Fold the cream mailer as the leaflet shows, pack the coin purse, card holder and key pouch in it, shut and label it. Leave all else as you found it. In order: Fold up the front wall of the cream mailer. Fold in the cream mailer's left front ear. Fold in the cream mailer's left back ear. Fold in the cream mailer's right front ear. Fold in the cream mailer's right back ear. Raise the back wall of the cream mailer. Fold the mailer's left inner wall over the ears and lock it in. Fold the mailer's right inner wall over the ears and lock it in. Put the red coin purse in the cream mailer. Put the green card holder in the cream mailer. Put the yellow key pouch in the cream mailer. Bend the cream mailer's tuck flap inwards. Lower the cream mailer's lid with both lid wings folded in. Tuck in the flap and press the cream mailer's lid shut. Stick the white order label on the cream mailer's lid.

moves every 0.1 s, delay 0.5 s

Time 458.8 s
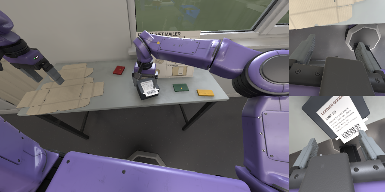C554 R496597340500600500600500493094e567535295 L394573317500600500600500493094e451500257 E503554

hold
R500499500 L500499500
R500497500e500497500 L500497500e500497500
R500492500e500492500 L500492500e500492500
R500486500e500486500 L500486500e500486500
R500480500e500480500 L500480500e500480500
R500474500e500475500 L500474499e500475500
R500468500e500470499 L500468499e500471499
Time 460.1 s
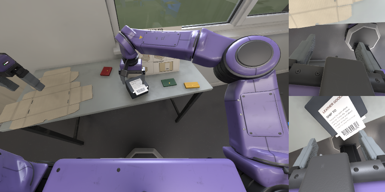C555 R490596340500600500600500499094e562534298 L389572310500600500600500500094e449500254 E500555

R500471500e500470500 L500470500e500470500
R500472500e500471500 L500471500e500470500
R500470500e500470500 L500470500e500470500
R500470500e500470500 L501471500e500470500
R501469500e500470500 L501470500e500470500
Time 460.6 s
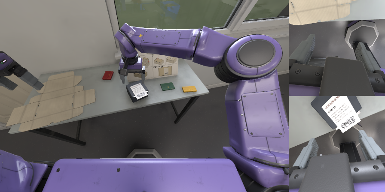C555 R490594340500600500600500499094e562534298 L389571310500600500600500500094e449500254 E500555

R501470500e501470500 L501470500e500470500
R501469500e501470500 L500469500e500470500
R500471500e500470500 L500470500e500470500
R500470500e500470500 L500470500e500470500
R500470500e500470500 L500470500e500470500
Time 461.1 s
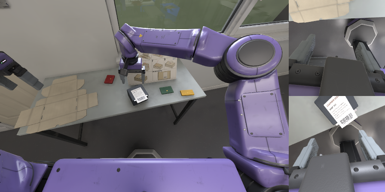C555 R490595340500600500600500499094e562532298 L389571310500600500600500500094e449499254 E500555

R500470500e500470500 L500470500e500470500
R500471500e500470500 L500471500e500470500
R500470500e500470500 L500470500e500470500
R500471499e500470500 L500471499e500470500
R500470499e500470500 L500470500e500470500
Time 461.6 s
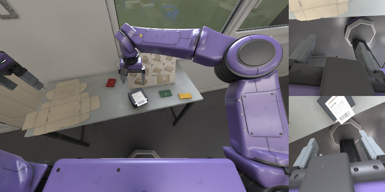C555 R490595340500600500600500499094e562532298 L389571310500600500600500500094e449499253 E500555

R500470500e500471500 L500470500e500470500
R500471500e500471500 L500471500e500470500
R500474500e500472501 L500474500e500470501
R500479500e501475502 L500478500e500472502
R500484500e501481502 L500484500e500479502
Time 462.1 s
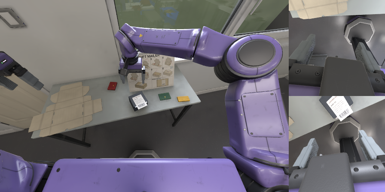C555 R490595340500600500600500499094e562532298 L389571310500600500600500500094e449499253 E500555

hold
hold
hold
hold
hold
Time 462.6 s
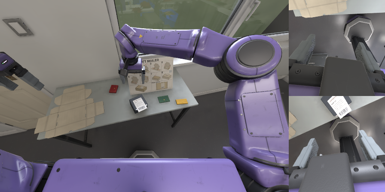C555 R490596340500600500600500499094e562534298 L389571310500600500600500500094e449500254 E500555

R500501501501500500500
R500505504503501499500
R499512508506502499500
R498520514510502498500
R496527519515502499500
R493534523519502499500
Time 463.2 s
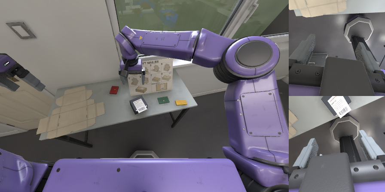C555 R490596340500600500600500499094e563534299 L389573310500600500600500500094e449500254 E500555

R488539524522501501500e496515507
R481543523525500504500
R472546519526497509500
R461547511526493514500
R450547502524489520500
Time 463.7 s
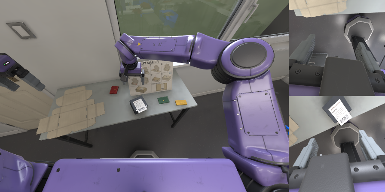C555 R489604345502599513600498497094e561536300 L389572310500600500600500500094e449500254 E500555

R441543496522484526500e494528510
R436536495519481532500e498532510
R435528493515477536500e503535510
R437521485510472537500e507538510
R440511473506466535500e510538509
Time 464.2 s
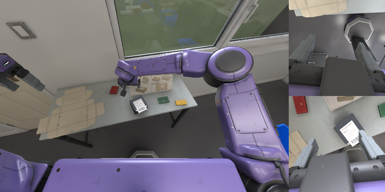C555 R481619352494591541600507500094e559542302 L389572310500600500600500500094e449500254 E500555

R444497461504460532500e512533507
R451485450503455526500e512527505
R463481443503452519500
R480488439503450510500e513517502 L500500499
R499501440503451501500e512517502
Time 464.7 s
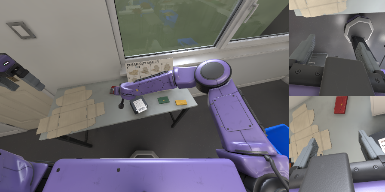C555 R457631350449568552586542529094e558554306 L389572310500600500600500500094e450500254 E500555

R518517445504453491500e511517502
R535532455505457482500e512515501
R550544468507462474500e511516501
R560550483509468469500e511514501
R568553499512474465500e509513500 Le500500499
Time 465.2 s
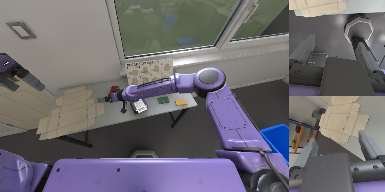C555 R441627332412546512541560569094e562563308 L389572310500600500600500500094e449500254 E500555

R573551513514480463500e508512500 Le500500500
R575547526516486462500e507510499
R573540534518490464500e508509499
R569532539518494466500e507510499
R563524540518497469500e506508499
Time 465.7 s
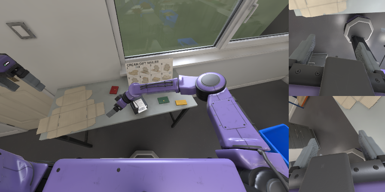C555 R455639317430567474513548587094e566569308 L389572310500600500600500500094e449500254 E500555

R556517539517499473500e505506499
R547510536515500477500e504504499
R537506530513501482500e501504500
R527503522510501487500e501503500
R517501515
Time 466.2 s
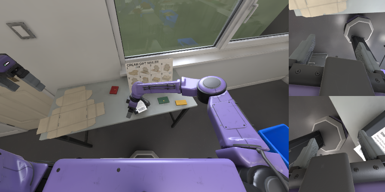C555 R481656326472594481514523596094e570573308 L389573310500600500600500500094e449500254 E500555

hold
R504500503501500498500
R502500501
hold
hold
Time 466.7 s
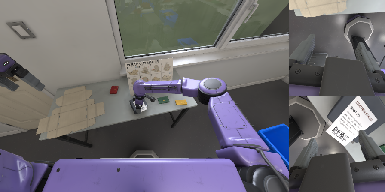C555 R497659338498600499518501598094e571575308 L389572310500600500600500500094e449500254 E500555

hold
L502506499497501500500
L505517497492503499500e495501508
L509534493485507498500e489503515
L514551488478511498500e482506523
L518567480470516497500e477510531
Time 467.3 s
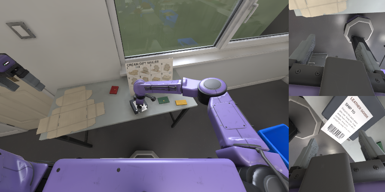C555 R499659338500600500518500598094e571575308 L389572310500600500600500500094e449500254 E500555

L523578472464521497500e472515539
L527585463459526496500e466521546
L530588457457532495500e462528551
L532588451457538493500e457537553
L534586449460544490500e454545552
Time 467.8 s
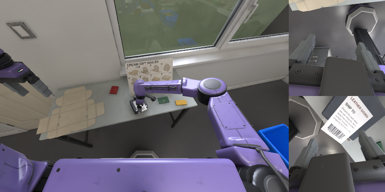C555 R498659339500600500518500598094e571575308 L393585307501598481600497491094e445502260 E500555

L537583450465549486500e451553549
L541579454472551482500e450560544
L547576461481552478500e449565537
L554572469490550474500e448570529
L562567479499545470500e449572520
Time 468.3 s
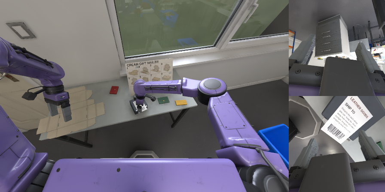C555 R498660338500600500518500598094e571575308 L402615294491577437590480462094e435509274 E500555

L569560490508539467500e450572510
L573551501516532465500e450569499
L575540511522524465500e452565490
L572528521526517467500e455560483
L565516529528510470500e460552478
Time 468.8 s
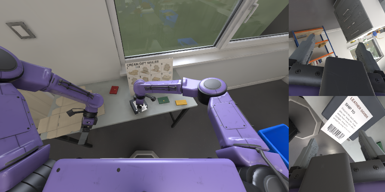C555 R498659338500600500518500598094e571575308 L418644277461561431543445428094e417531292 E500555

L556507534528505474500e463546475
L545499537527501477500e468537474
Re500499500 L534494537525499482500e473531474
L524491534522497485500e479523476
L516491528518497489500e484518480
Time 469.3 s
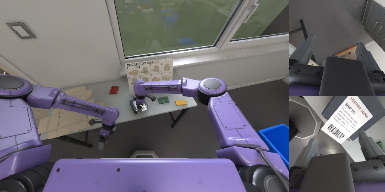C555 R498660338500600500518500598094e571576308 L445662278471587460489456411094e400557293 E500555

L510493520513497493500e488511486
L506496512e493508492
L503498506e497503497
hold
hold
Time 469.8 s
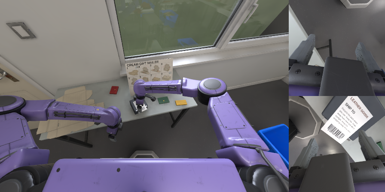C555 R498660338500600500518500598094e571576308 L460661291495599491480490402094e388572285 E500555

L500500500
hold
hold
B500500502
B500500508
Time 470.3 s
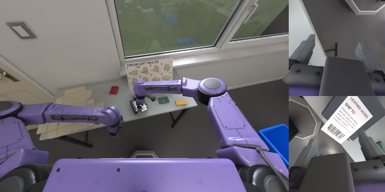C555 R498660338500600500518500598094e571576308 L462660295500600500482500402094e386575281 E500555

B499500518
B499500528
B498500537
R498499499 B498500545
L499500499 B497500553
B497500560
R499500500 B497500567
B497500573
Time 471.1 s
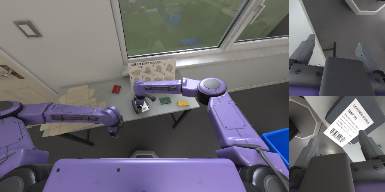C555 R498660338500600500518500598094e571576307 L462660295499600500482500402094e385575281 E500555

L499500500 B497500578
B496500582
B496500585
B496500588
L500499499 B496500590
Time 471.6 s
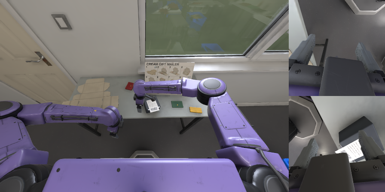C555 R498660338500600500518500598094e570575308 L462660295499600500482500402094e385575281 E500555

B496500590
B496500589
B496500588
B496500586
B496500582
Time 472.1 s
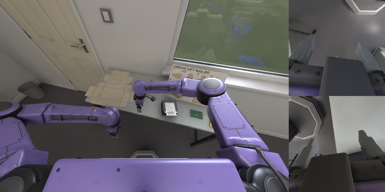C555 R498660338500600500518500598094e570576308 L462660295500600500482500402094e385575281 E500555

B497500578
B497500572
B497500566
B497500559
B497500552
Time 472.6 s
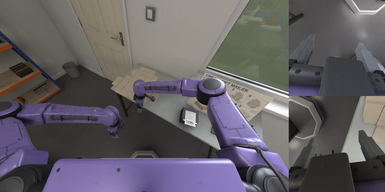C555 R498660338500600500518500598094e571576308 L462660295500600500482500402094e385575281 E500555

L501500500 B498500544
R501500500 B498500535
B499500526
B499500517
R502500500
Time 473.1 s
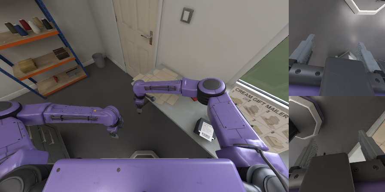C555 R498660338500600500518500598094e571576308 L462660295500600500482500402094e385575281 E500555

L501500500 B504500502
B514500499
R501500501 L501500501 B526500499
B537500498
B546500498
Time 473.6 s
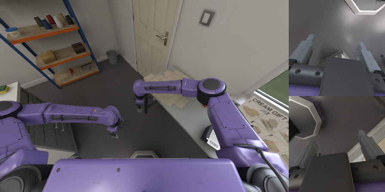C555 R498660338500600500518500598094e571576308 L462660295500600500482500402094e386575281 E500555

B555500498
B562500499
B568500499
B571500500
B573500500
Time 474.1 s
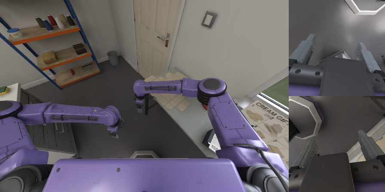C555 R498659339500600500518500598094e571576309 L462660296500600500482500402094e386575283 E500555

B573500500
B571500500
B566500500
B560500500
B553500500
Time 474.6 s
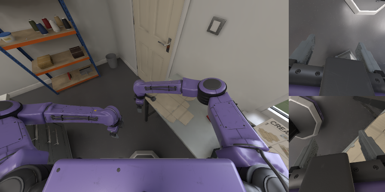C555 R498660339500600500518500598094e571575308 L462660296500600500482500402094e386575282 E500555

B545500500
B535500500
B523500500
B512500500
B503500496
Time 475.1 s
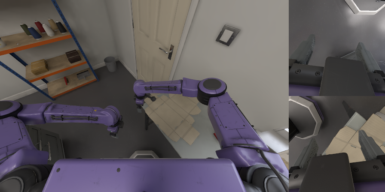C555 R499660338500600499518501598094e571575310 L462660295500600500482500402094e386574283 E500555

B499500487
B497500474
L501500501 B496500460
R502501502 B496500447
L502500501 B495500437
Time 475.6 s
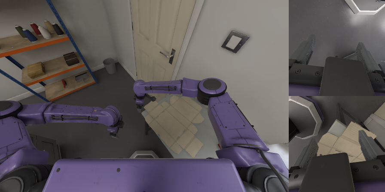C555 R499660338500600499518501598094e571575306 L462660295500600499482499402094e386574280 E500555

R502499500 B495500429
R502499499 B494500423
B494500418
B493500417
B493500417
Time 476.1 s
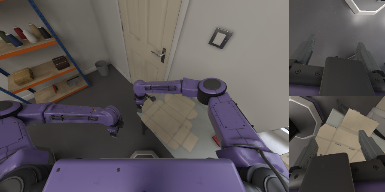C555 R499660338500600500518500598094e571575307 L462660295500600500482500402094e386575281 E500555

B494500421
B495500426
L500500500 B495500435
B495500444
R499500500 B496500455
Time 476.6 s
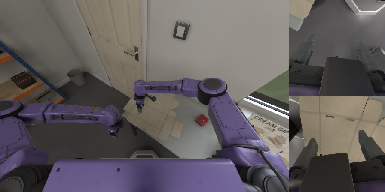C555 R499660338500600500518500598094e571575308 L463660295500600500482500402094e386575281 E500555

B498500468
R498500500 B499500482
L499500500
L498500500
hold
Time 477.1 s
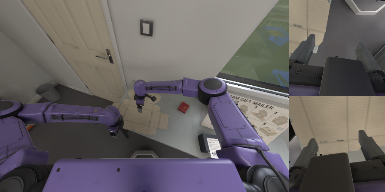C555 R499660338500600500518500598094e572575306 L462660296499600500482500402094e387575283 E500555

hold
hold
R500500500
hold
hold
